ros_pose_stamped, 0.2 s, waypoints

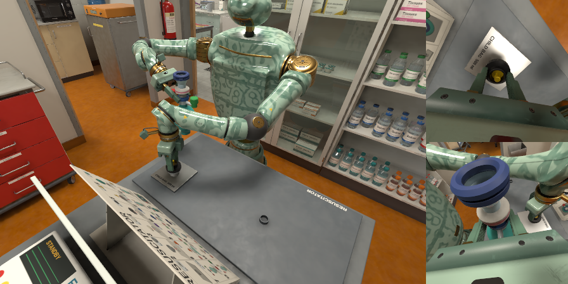R 409 -78 263, -3 86 -50, 100 4 0, 45. L 559 9 75, 0 1 -100, -89 -46 0, 41. Base. Camera 925 489 625, -62 -49 -61, -63 77 2
right_pose: {position: {x: 0.4087, y: -0.0780, z: 0.2633}, orientation: {x: -0.602, y: -0.624, z: -0.346, w: 0.358}}
right_gripper: {position: 0.0455}
left_pose: {position: {x: 0.5593, y: 0.0090, z: 0.0751}, orientation: {x: -0.854, y: 0.520, z: 0.003, w: 0.004}}
left_gripper: {position: 0.0408}
base: {forward: 0.0000, left: 0.0000, turn_left: 0.000}

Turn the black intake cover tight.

right_pose: {position: {x: 0.4085, y: -0.0782, z: 0.2640}, orientation: {x: -0.602, y: -0.624, z: -0.346, w: 0.358}}
right_gripper: {position: 0.0389}
left_pose: {position: {x: 0.5588, y: 0.0092, z: 0.0721}, orientation: {x: -0.854, y: 0.520, z: 0.003, w: 0.005}}
base: {forward: 0.0000, left: 0.0001, turn_left: 0.000}
